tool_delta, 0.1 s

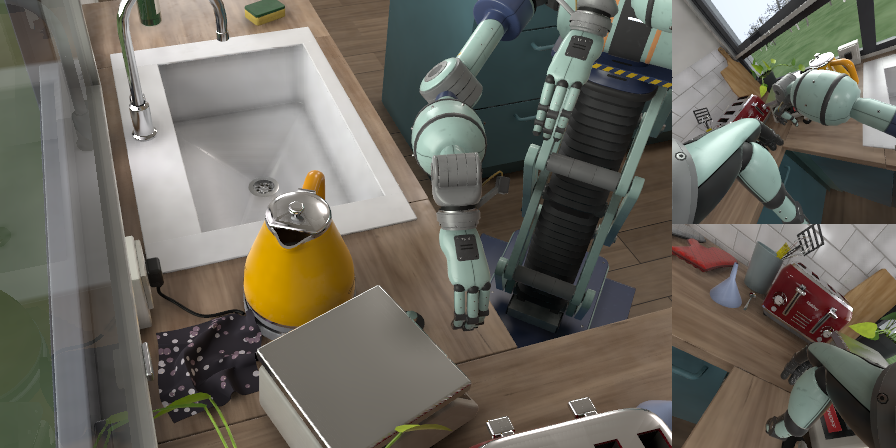R 230 897 729, 0 100 0, 16 0 -99, 58, tips 15 10 124, 21 84 125, 4 83 125, -12 84 122. L 381 708 994, 0 100 0, 46 0 89, 96, tips 15 12 123, 21 -106 124, 4 -106 125, -13 -107 122. Camera 1158, 2 70 71, 100 -2 0

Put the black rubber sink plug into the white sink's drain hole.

R492497501498495492501t500500500i500500500r500500500 L500500500
